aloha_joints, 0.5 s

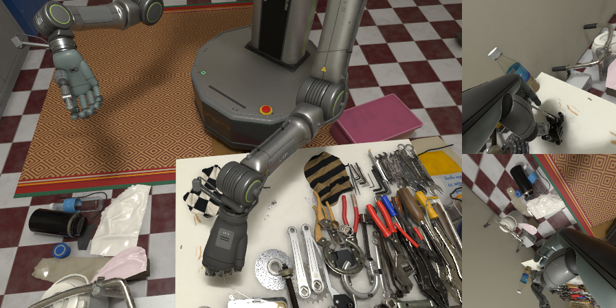R joints 22 10 96 51 -80 134, 693 -113 255, 50 87 0, 0 0 -100, 18, tips 18 38 148, 25 74 149, 5 73 149, -15 75 145, -33 77 130. L joints 22 16 77 0 -66 27, 707 385 69, -1 -1 -100, -93 -37 1, 24, tips 18 -27 148, 18 -84 149, 8 -52 88, -12 -48 79, -25 -47 71. Torso joints 392. Camera 807 519 830, -40 -34 -85, -64 77 -1
[0.388, 0.279, 1.349, 0.009, -1.151, 0.478, 0.21, 0.018, -0.027, 0.148, 0.018, -0.084, 0.149, 0.008, -0.052, 0.088, -0.012, -0.048, 0.079, -0.025, -0.047, 0.071, 0.376, 0.169, 1.673, 0.887, -1.399, 2.339, 0.16, 0.018, 0.038, 0.148, 0.025, 0.074, 0.149, 0.005, 0.073, 0.149, -0.015, 0.075, 0.145, -0.033, 0.077, 0.130, 0.392]

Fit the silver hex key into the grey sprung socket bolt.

[0.378, 0.265, 1.297, -0.006, -1.089, 0.482, 0.21, 0.018, -0.026, 0.148, 0.018, -0.084, 0.149, 0.007, -0.052, 0.089, -0.012, -0.047, 0.079, -0.025, -0.047, 0.071, 0.377, 0.168, 1.672, 0.887, -1.399, 2.339, 0.16, 0.018, 0.038, 0.148, 0.025, 0.074, 0.149, 0.005, 0.073, 0.149, -0.015, 0.075, 0.145, -0.033, 0.077, 0.130, 0.392]
